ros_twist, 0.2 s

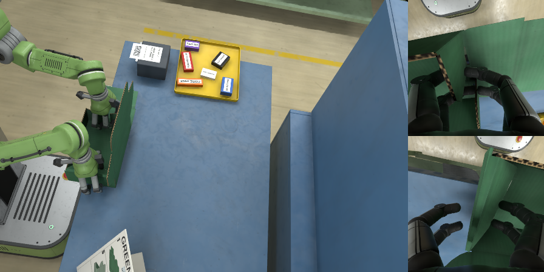R 400 -121 860, 18 -1 -98, -21 98 -5, 63, tips 19 -32 131, 18 47 138, -18 36 135, -18 -32 130. L 390 118 830, 18 -3 -98, 20 98 1, 0, tips 19 -13 127, 18 -26 133, -18 -6 129, -18 10 128. Base. Camera 641 -627 2064, 6 52 -85, 99 11 13

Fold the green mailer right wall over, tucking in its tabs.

right_twist: {linear: {x: 0.032, y: -0.007, z: 0.055}, angular: {x: -0.41, y: -0.78, z: 1.24}}
right_gripper: {position: 0.045}
right_thumb: {thumb_x: 0.000, thumb_y: 0.000, thumb_z: 0.000}
right_index: {index_x: 0.000, index_y: -0.028, index_z: -0.003}
right_middle: {middle_x: 0.000, middle_y: -0.013, middle_z: -0.016}
right_ring: {ring_x: 0.000, ring_y: 0.000, ring_z: 0.000}
left_twist: {linear: {x: 0.000, y: 0.000, z: 0.000}, angular: {x: 0.00, y: 0.00, z: 0.00}}
left_gripper: {position: 0.000}
left_thumb: {thumb_x: 0.000, thumb_y: 0.000, thumb_z: 0.000}
left_index: {index_x: 0.000, index_y: 0.000, index_z: 0.000}
left_middle: {middle_x: 0.000, middle_y: 0.000, middle_z: 0.000}
left_ring: {ring_x: 0.000, ring_y: 0.000, ring_z: 0.000}
cmd_vel: {linear: {x: 0.000, y: 0.000}, angular: {z: 0.00}}
